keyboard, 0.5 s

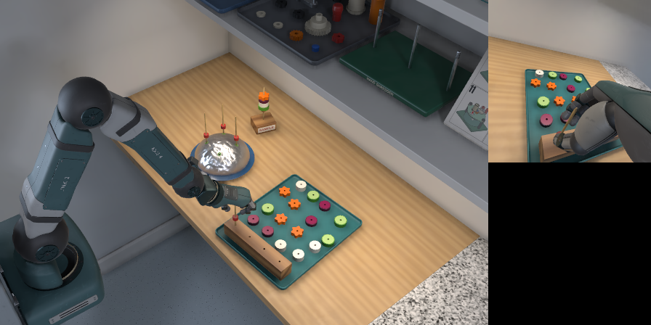R -31 1199 1062, -3 94 33, 100 1 6, 24, tips 15 27 125, 21 66 125, 4 66 125. Camera 1316, 0 70 72, 100 1 0

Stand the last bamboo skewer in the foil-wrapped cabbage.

> f29
